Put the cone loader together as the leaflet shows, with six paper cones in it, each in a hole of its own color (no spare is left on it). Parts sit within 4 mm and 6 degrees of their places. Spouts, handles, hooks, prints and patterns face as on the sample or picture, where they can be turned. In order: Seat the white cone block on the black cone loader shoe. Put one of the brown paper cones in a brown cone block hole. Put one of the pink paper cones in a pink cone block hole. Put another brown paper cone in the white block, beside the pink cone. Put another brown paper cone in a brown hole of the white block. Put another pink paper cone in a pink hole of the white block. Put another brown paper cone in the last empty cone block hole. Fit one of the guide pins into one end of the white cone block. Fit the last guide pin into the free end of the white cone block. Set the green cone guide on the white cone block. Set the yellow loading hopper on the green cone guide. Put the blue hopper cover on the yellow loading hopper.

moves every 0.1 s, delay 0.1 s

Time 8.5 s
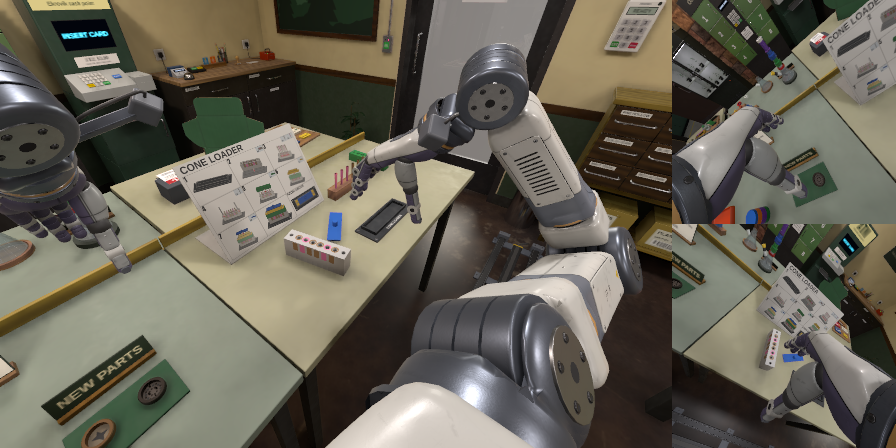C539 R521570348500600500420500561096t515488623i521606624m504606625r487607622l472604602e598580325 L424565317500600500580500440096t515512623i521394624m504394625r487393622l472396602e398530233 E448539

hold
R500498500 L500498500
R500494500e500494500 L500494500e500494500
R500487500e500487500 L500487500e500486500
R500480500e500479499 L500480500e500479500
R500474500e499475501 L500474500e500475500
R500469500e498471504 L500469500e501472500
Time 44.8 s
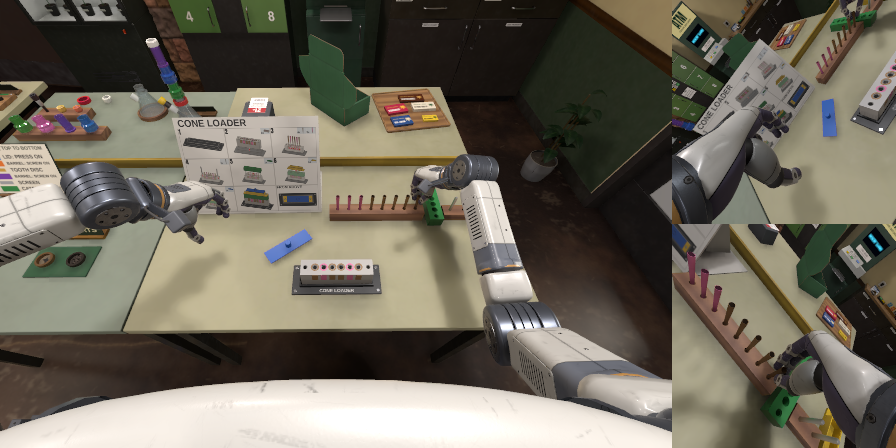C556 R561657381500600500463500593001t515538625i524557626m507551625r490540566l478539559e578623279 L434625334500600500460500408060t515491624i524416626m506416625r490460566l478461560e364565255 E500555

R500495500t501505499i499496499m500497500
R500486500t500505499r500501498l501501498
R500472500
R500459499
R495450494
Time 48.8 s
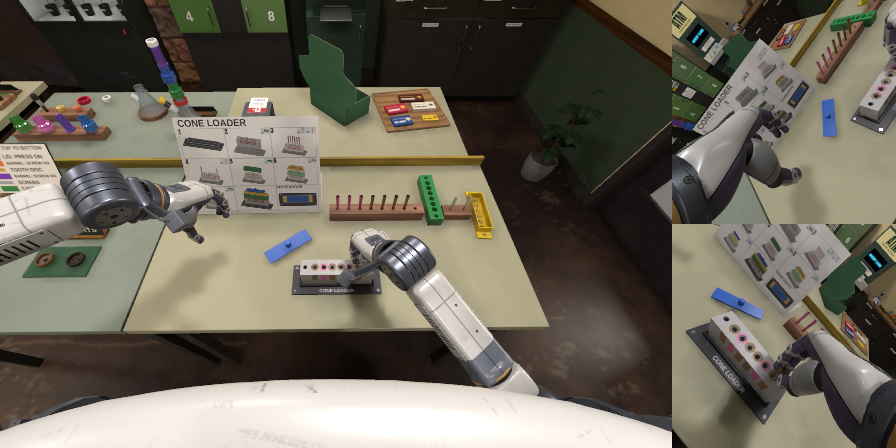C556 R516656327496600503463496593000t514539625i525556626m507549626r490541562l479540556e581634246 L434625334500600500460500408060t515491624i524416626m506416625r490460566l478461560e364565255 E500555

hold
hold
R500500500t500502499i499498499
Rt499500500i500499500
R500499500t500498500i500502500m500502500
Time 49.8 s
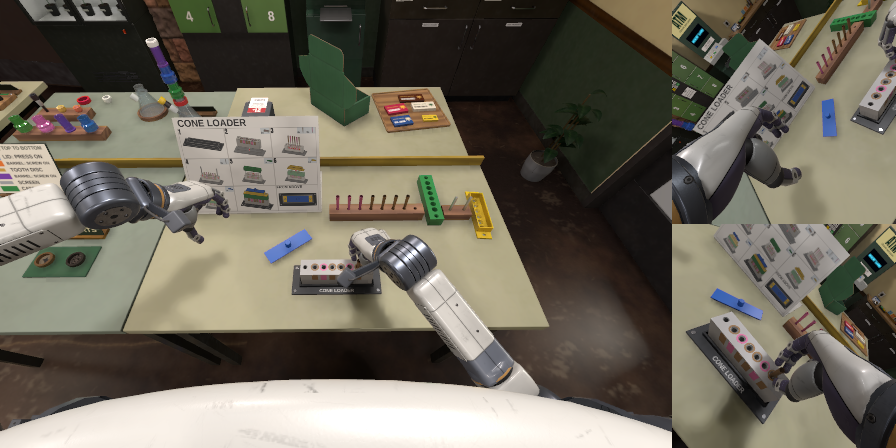C556 R516653327496600503463495593020t514529625i524566626m507563625r490541563l479540557e581634247 L434625334500600500460500408060t515491624i524416626m506416625r490460566l478461560e364565255 E500555

R496474537
R495483549499500499500r500499502l500500501
R495493555499500499500
R494499557e495481550
R494502557500500499500e499478549
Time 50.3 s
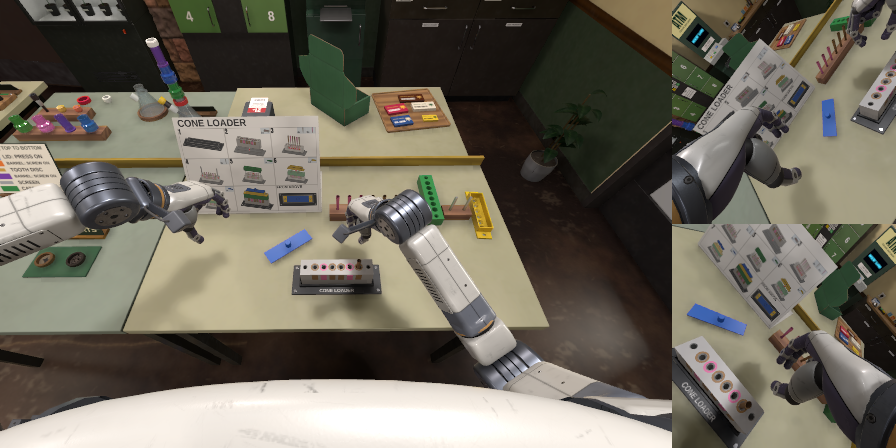C556 R514643344497600501463498593026t515526625i523568625m506568625r491540566l479539559e574631265 L434625334500600500460500408060t515491624i524416626m506416625r490460566l478461560e364565255 E500555

R495504557e503473549
R495508556500500499500e496474543
R495513553e497473540
R496521544500501499500e493479530
R497527533500501499500
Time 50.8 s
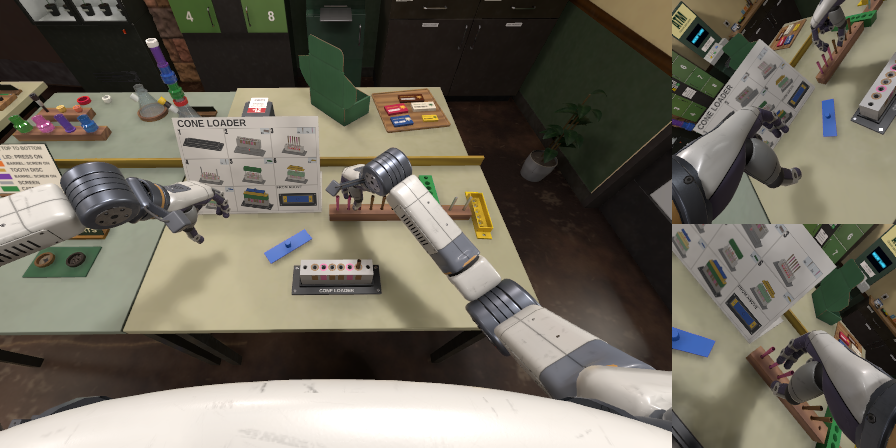C556 R511647373500600500463499593026t515526625i523568625m506568625r491540566l479539559e572617290 L434625334500600500460500408060t515491624i524416626m506416625r490460566l478461560e364565255 E500555

R498527518
R499522507
R500515501
R501509499
R500505499500500500500
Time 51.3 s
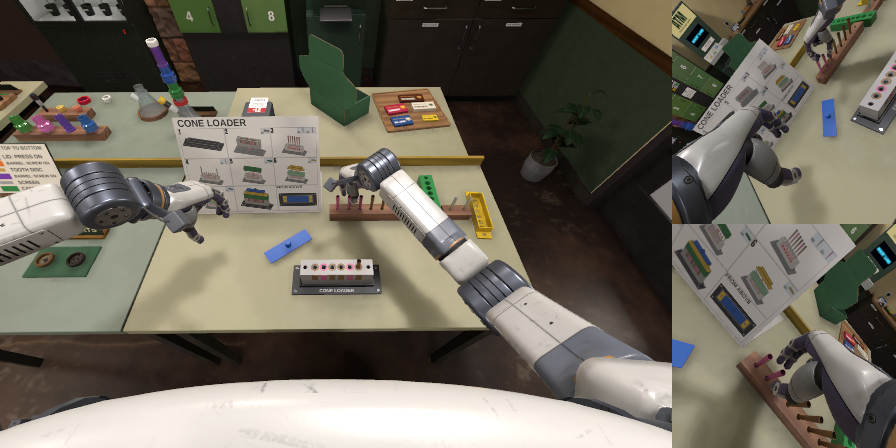C556 R510656380500600500464500593026t515526625i523568625m506568625r491540566l479539559e569616292 L434625334500600500460500408060t515491624i524416626m506416625r490460566l478461560e364565255 E500555

R500502500
hold
hold
hold
Rt500506500i500496500m500495500
hold
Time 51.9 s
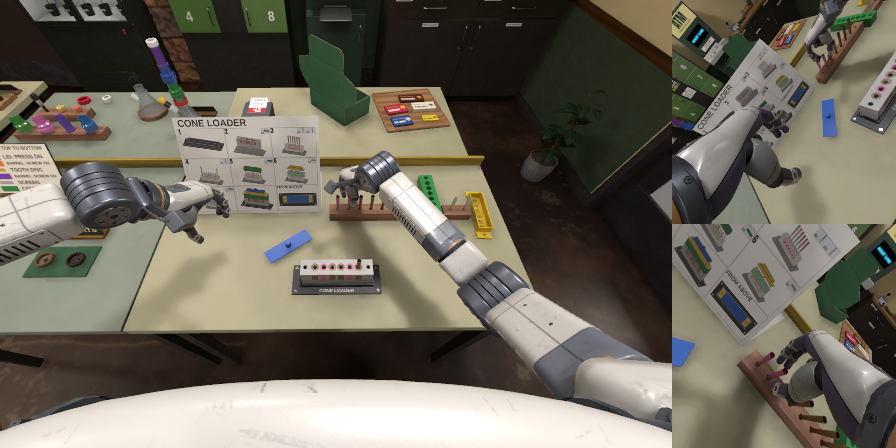C556 R510657380500600500464500593026t515526625i523568625m506567625r491540566l479539559e569616291 L434625334500600500460500408060t515491624i524416626m506416625r490460566l478461560e364565255 E500555

Rt500506500i500496500m500495500
Rt500506500i500496500m500495500
Rt500505500i500496500m500495500
Rt500506500i500496500m500495500
Rt500506500i500496500m500495500
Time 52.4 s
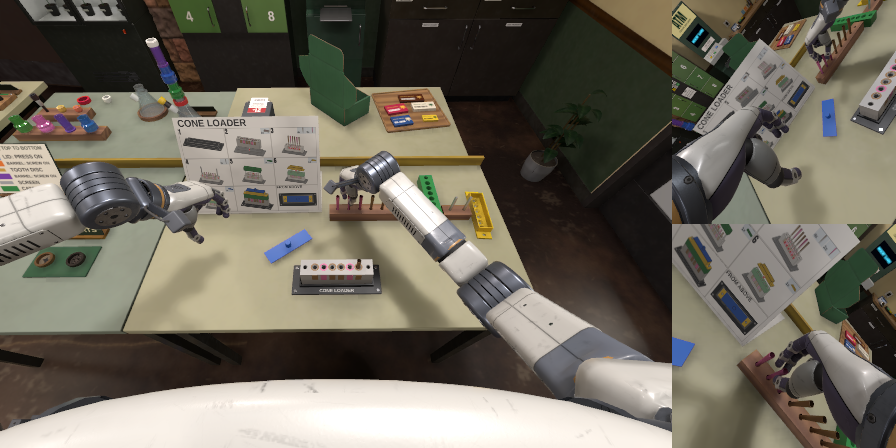C556 R510657380500600500464500593008t515536625i523561625m506559626r491540566l479539559e569616291 L434625334500600500460500408060t515491624i524416626m506416625r490460566l478461560e364565255 E500555

Rt499506500i500496500m500495500
Rt500503499i500495500m500494499
Rt500504498i500499499m500499499
Rt500506498m500499499r499500498l500500499
Rl500500498
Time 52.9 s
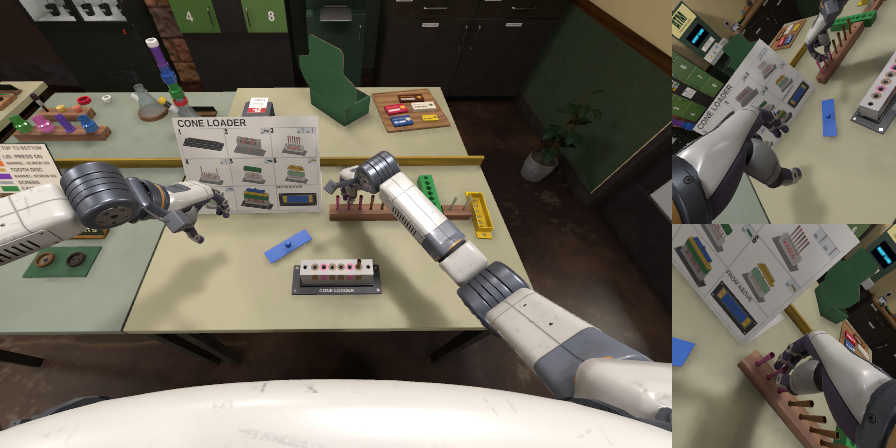C556 R510657380500600500464500593001t515539625i524558625m506554626r490540566l479539559e569616291 L434625334500600500460500408060t515491624i524416626m506416625r490460566l478461560e364565255 E500555

R500495500i499499500r500500497l500500497
R500486500r500501498
R500471500
R500458499
R500448492
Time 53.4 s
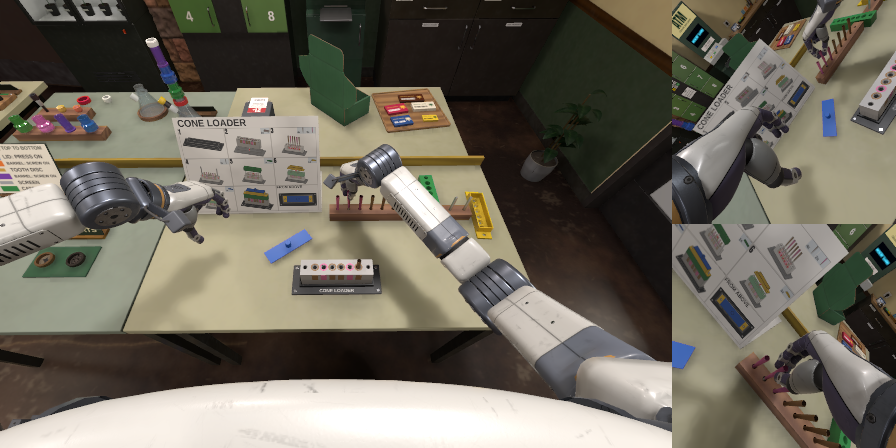C556 R510651379500600500464500593001t515541625i523559626m506555626r490541562l478539556e569615292 L434625334500600500460500408060t515491624i524416626m506416625r490460566l478461560e364565255 E500555

R500448480
R499458465
R499471451
R499486442t500504499i500497499m500498499r500500499
R499495438
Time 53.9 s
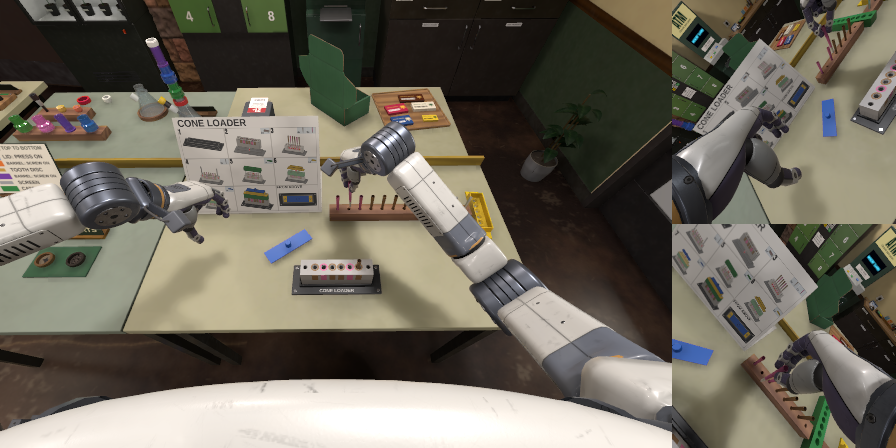C556 R510631365500600501464499593001t515541625i523559626m506555626r490541562l478539556e574615292 L434625334500600500460500408060t515491624i524416626m506416625r490460566l478461560e364565255 E500555

R499499438
R498501438e514515473
R498505439
R498511443
R499516455
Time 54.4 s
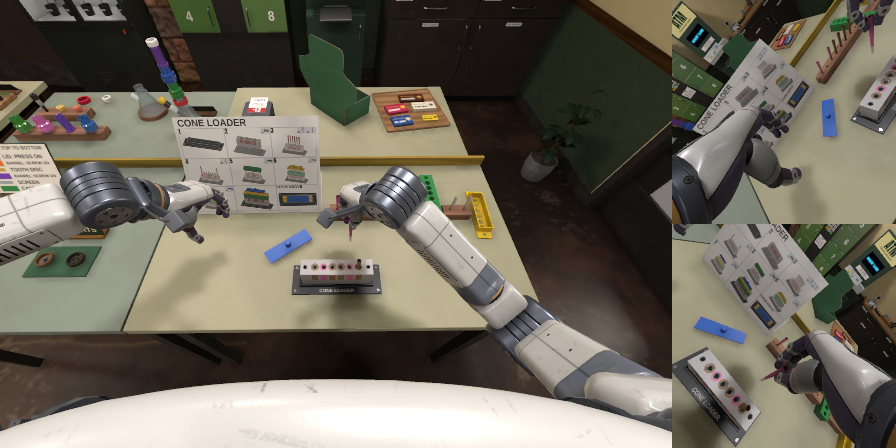C556 R510630337500600501464499593001t515541625i524558625m506555626r490541562l478539556e581622279 L434625334500600500460500408060t515491624i524416626m506416625r490460566l478461560e364565255 E500555

R499519473
R500518488
R500514497
R500508500
hold
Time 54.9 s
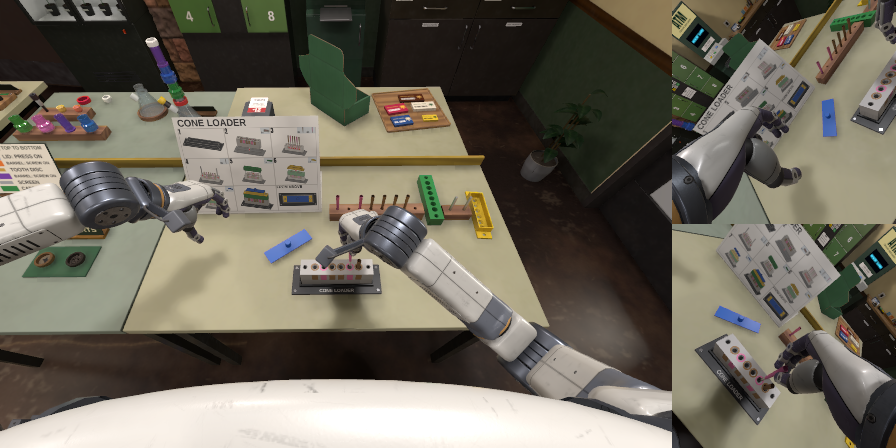C556 R510638327500600500464500593001t515541625i524558625m506555626r490541562l478539556e584627269 L434625334500600500460500408060t515491624i524416626m506416625r490460566l478461560e364565255 E500555

hold
hold
R501503499502500502500
R503506498503500503500
R503511498503500503500
R502514499
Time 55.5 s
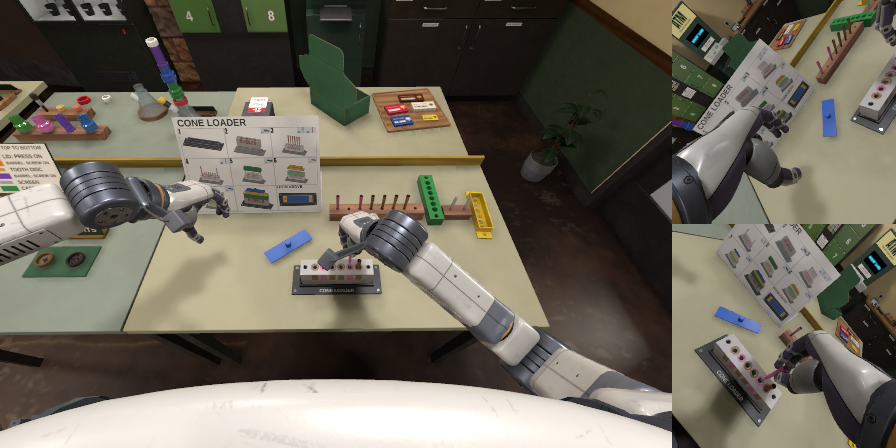C556 R510640326498600502464497593001t515541625i524558625m506555626r490541562l478539556e587627265 L434625334500600500460500408060t515491624i524416626m506416625r490460566l478461560e364565255 E500555

R500520499
R500525500t501504499
R500529500
R500530500
R500524499
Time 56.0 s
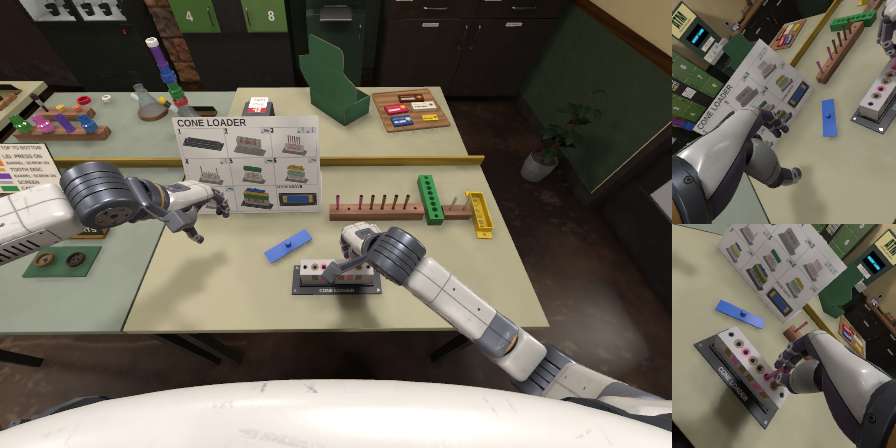C556 R510650326497600503464496593001t516541625i524558625m506555626r490541562l478539556e588628259 L434625334500600500460500408060t515491624i524416626m506416625r490460566l478461560e364565255 E500555

R500517500
R500509500
hold
hold
hold
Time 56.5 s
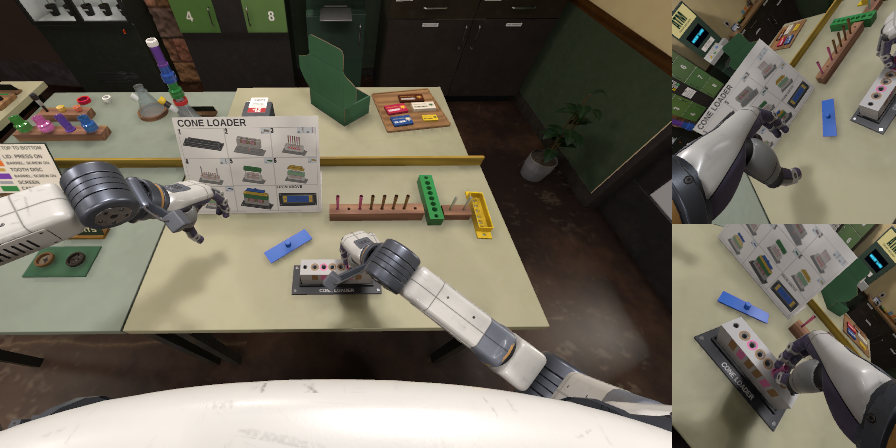C556 R510656327497600503464496593000t516541625i524558625m506554625r490541562l478539556e589629258 L434625334500600500460500408060t515491624i524416626m506416625r490460566l478461560e364565255 E500555

R500500500t500502500i500499500m500499500
Rt500499500i500499500m500501500
Rt500498500i500502500m500502500
R500498500t500496500i500504500m500505500
R500491500t500488500i500511500m500511500r500500501l500500501
R501481502t500487500i500512500m500512500r500500502l500500502
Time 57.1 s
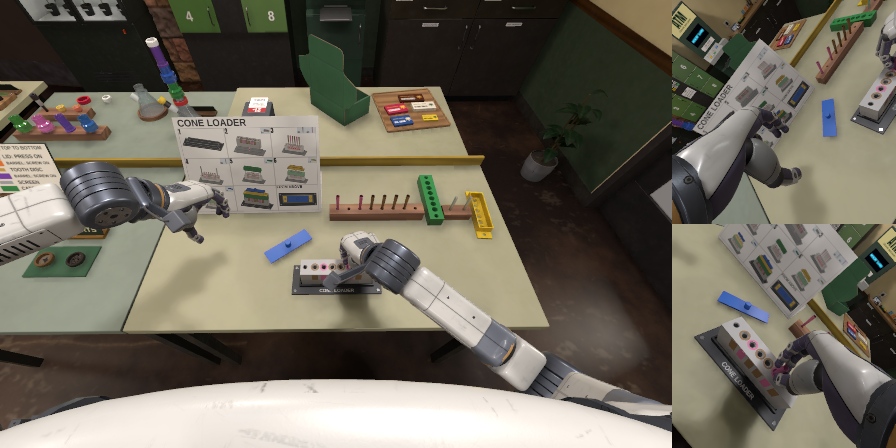C556 R510655326497600503464496593011t516535625i524564626m506560625r490541562l478539556e588629258 L434625334500600500460500408060t515491624i524416626m506416625r490460566l478461560e364565255 E500555

R507472510t499491499i500505500m500508500e504493517
R515468520499500499500i500499500m500503500r500500502l501500502
R525474532r500500502
R532484541
R537494545l500500501
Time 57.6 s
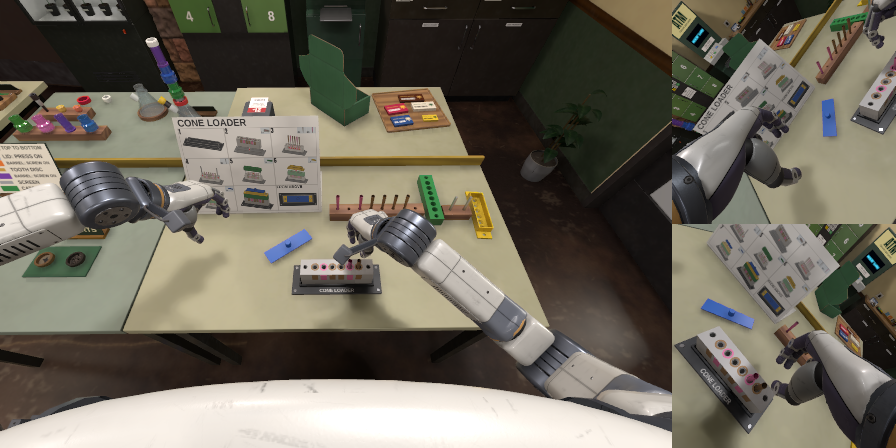C556 R518644337498600502464497593026t515527624i524568626m506568625r490541565l479539559e592624267 L434625334500600500460500408060t515491624i524416626m506416625r490460566l478461560e364565255 E500555

R538498547r500500501
R537501547499500499500
R537502547
R537502547
R537503546
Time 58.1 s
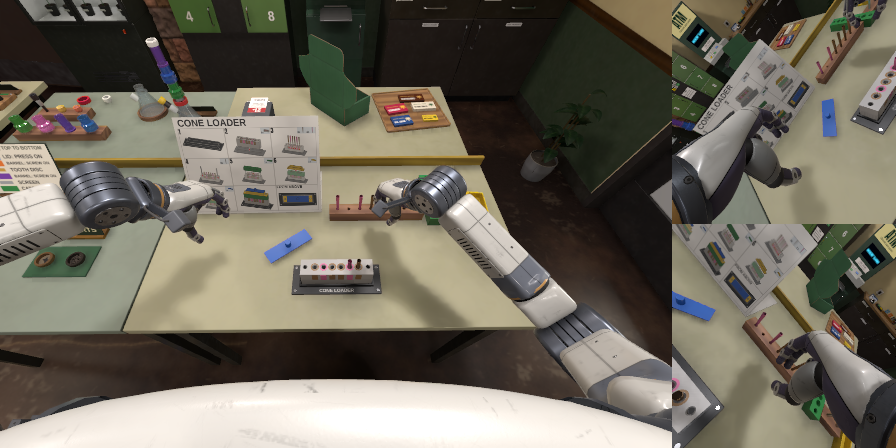C556 R534644357499600501463499593026t515527624i524568626m506568625r490541566l479539560e597618274 L434625334500600500460500408060t515491624i524416626m506416625r490460566l478461560e364565255 E500555

R536506546500500500500
R535511544500500499500
R530519539
R523526530499500499500
R513526517
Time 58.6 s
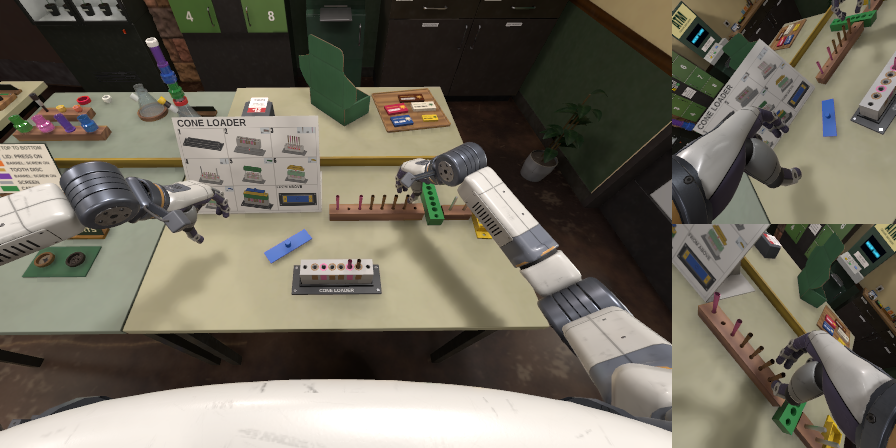C556 R550649378499600500463499593026t515527624i524568626m506568625r490541566l479539560e598612283 L434625334500600500460500408060t515491624i524416626m506416625r490460566l478461560e364565255 E500555

R506522507
R501515501
R500510499
R500504500
hold
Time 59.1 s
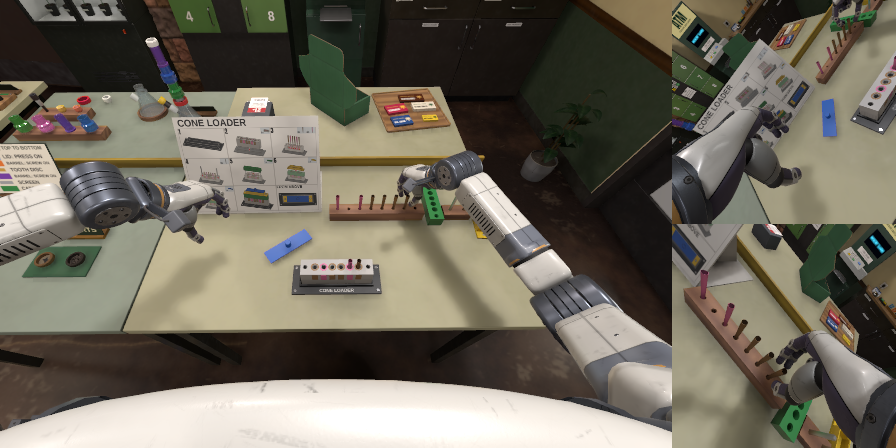C556 R552657381500600500463500593026t515527624i524568626m506568625r490541566l479539560e596612284 L434625334500600500460500408060t515491624i524416626m506416625r490460566l478461560e364565255 E500555

hold
hold
Rt500504500i500494500m500495500
hold
Rt500504500i499494500m500495500
Rt500504500i499494500m500495500
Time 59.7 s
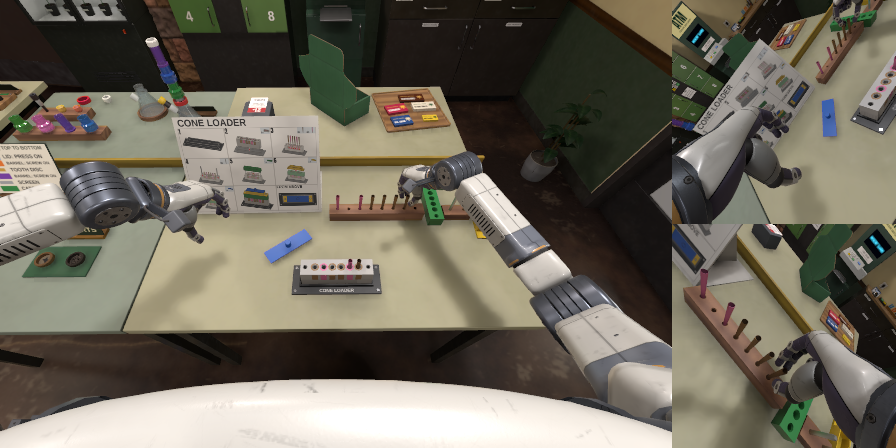C556 R552657381500600500463500593017t515530624i524562626m506563625r490541566l479539560e596612284 L434625334500600500460500408060t515491624i524416626m506416625r490460566l478461560e364565255 E500555

Rt500504500i500494500m500495500
Rt500504500i500494500m500495500
Rt500504500i500494500m500495500
Rt500504500i500494499m500495500
Rt500504500i500496499m500495500
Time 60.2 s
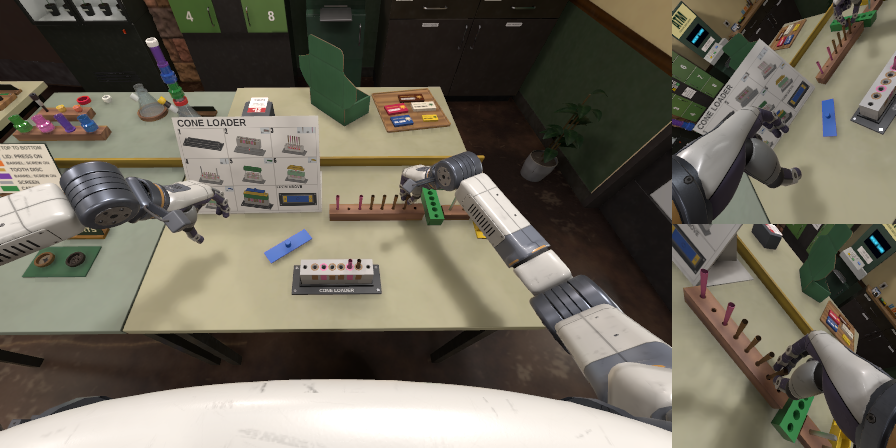C556 R552657381500600500463500593004t515536624i524554626m506556625r490541566l479539560e596612284 L434625334500600500460500408060t515491624i524416626m506416625r490460566l478461560e364565255 E500555

Rt500501499m500499499
Rt500504499m500499499r500500498l500500499
Rr500500497l500500498
R500496500t500505499i499498500m500497499r500500497l501500497
R500487500r500500498
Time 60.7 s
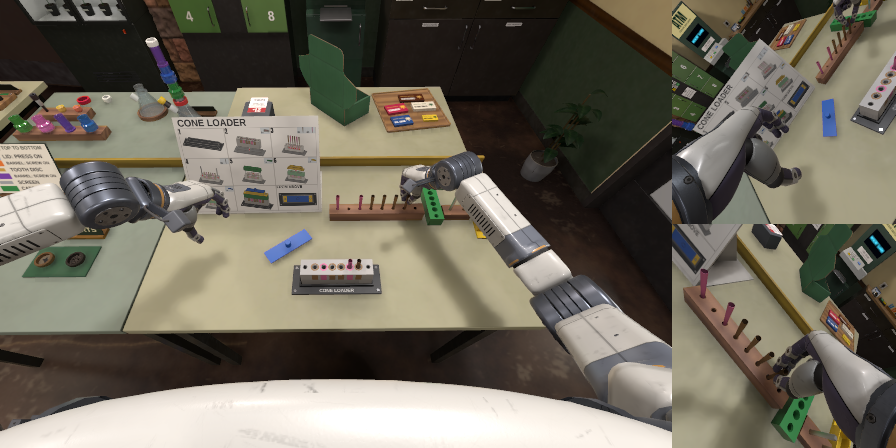C556 R552657381500600500463500593001t515537624i524552626m506555626r490541564l478539558e596612284 L434625334500600500460500408060t515491624i524416626m506416625r490460566l478461560e364565255 E500555

R500473500
R499459500
R495450495
R488448487
R479456477
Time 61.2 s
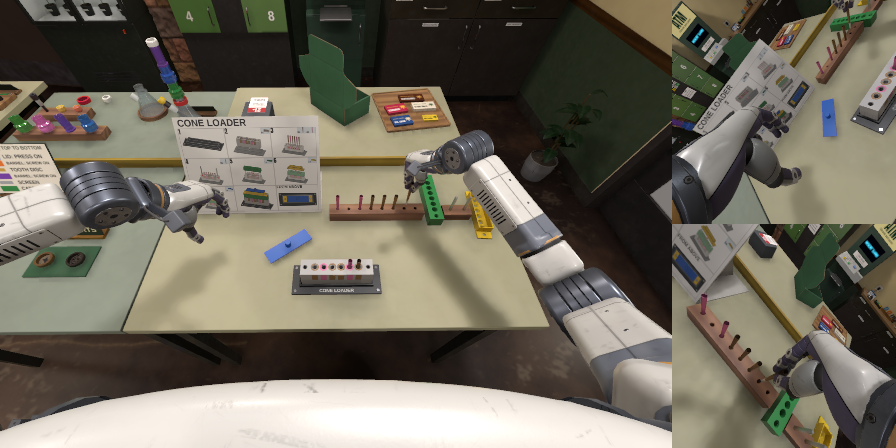C556 R551641379500600500463500593001t515537624i524551626m507555626r490541562l479539556e598609286 L434625334500600500460500408060t515491624i524416626m506416625r490460566l478461560e364565255 E500555

R469469467
R463483460
R459493456
R459498456
R459500455
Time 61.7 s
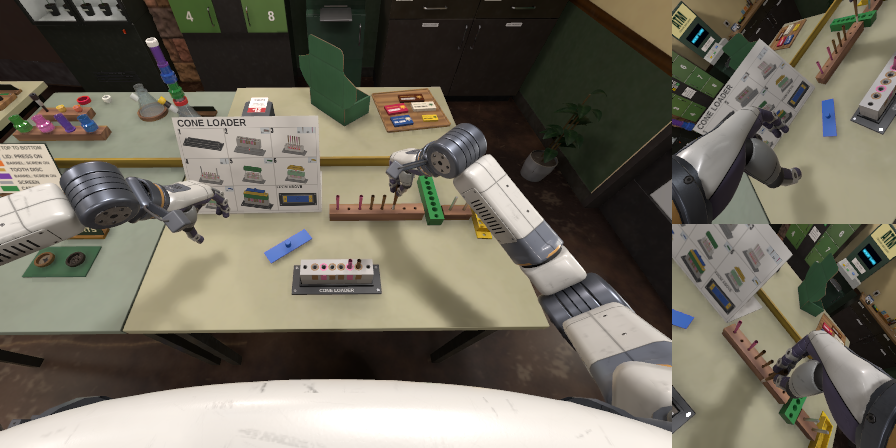C556 R536630363500600500464500593001t515537624i524551626m507555626r490541562l479539556e598610284 L434625334500600500460500408060t515491624i524416626m506416625r490460566l478461560e364565255 E500555

R460500456
R460500456
R459501456e481512496
R459501456
R461505458
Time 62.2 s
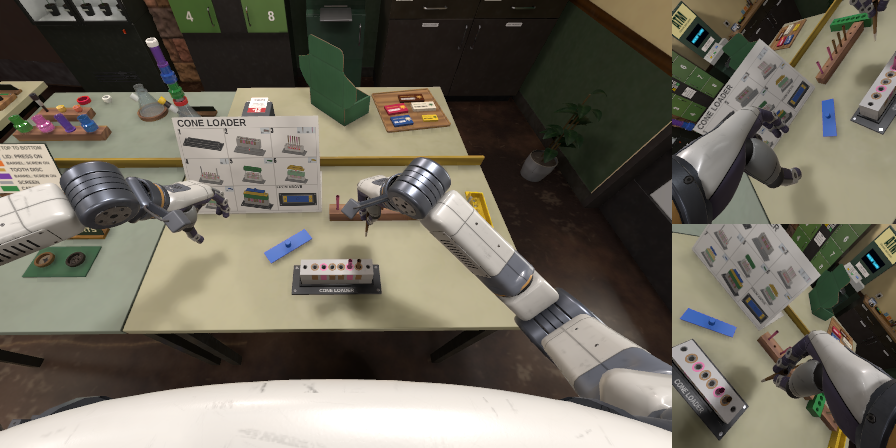C556 R517630342500600500464500593001t515537624i524551626m507555626r490541562l479539556e591617280 L434625334500600500460500408060t515491624i524416626m506416625r490460566l478461560e364565255 E500555

R464511461
R473516471
R484519483
R494517493
R499513498
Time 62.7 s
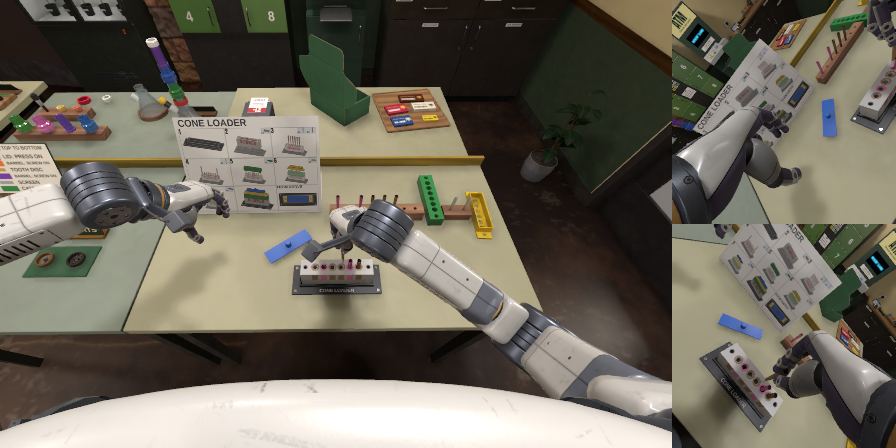C556 R504637327500600500463500593001t515537624i524551626m507555626r490541562l479539556e583624275 L434625334500600500460500408060t515491624i524416626m506416625r490460566l478461560e364565255 E500555

R500507500
hold
R500501500
hold
hold
R500501500501500501500
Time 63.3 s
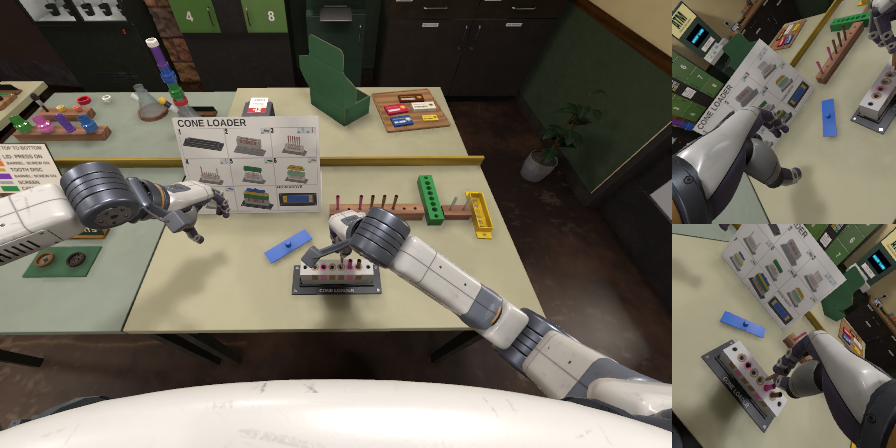C556 R504639327500600500463500593001t515537624i524551626m507555626r490541562l479539556e583624274 L434625334500600500460500408060t515491624i524416626m506416625r490460566l478461560e364565255 E500555

R499503500502500502500
R499508500
R500513500
R501520501
R501525500
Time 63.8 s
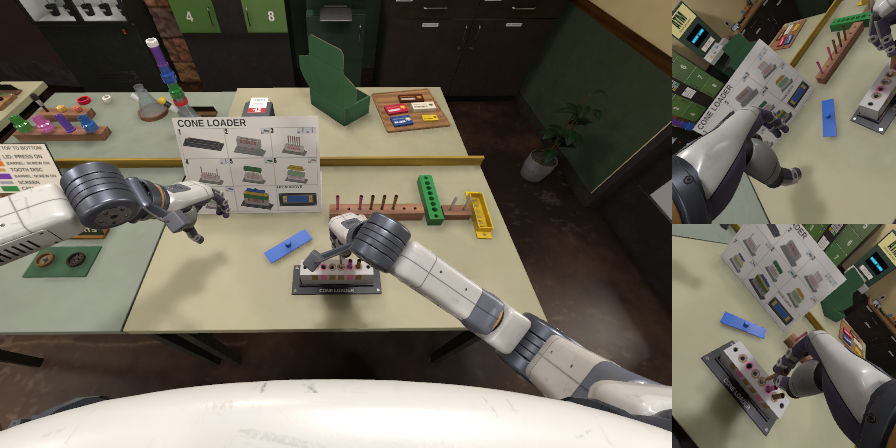C556 R504642327498600501463498593001t515537624i524551626m507555626r490541562l479539556e584625271 L434625334500600500460500408060t515491624i524416626m506416625r490460566l478461560e364565255 E500555

R500529500
R500529500
R500524500
R500517500
R499509500
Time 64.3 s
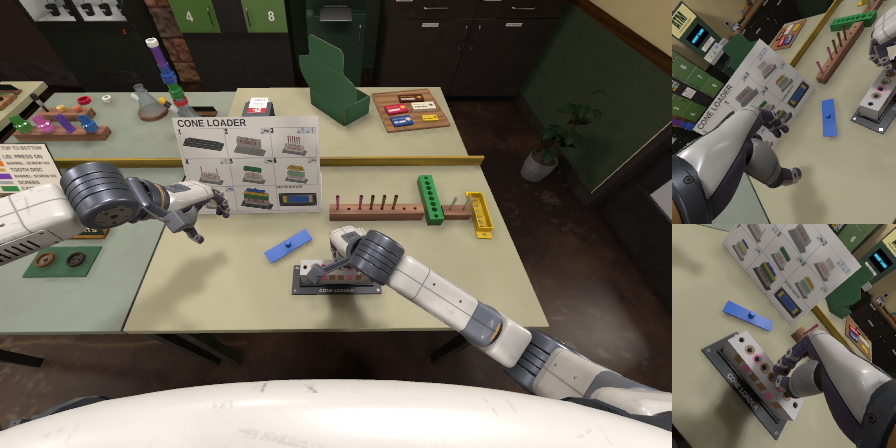C556 R504653327498600501463498593001t515537624i524551626m507555626r490541562l479539556e586627267 L434625334500600500460500408060t515491624i524416626m506416625r490460566l478461560e364565255 E500555

R500504500
hold
hold
hold
hold
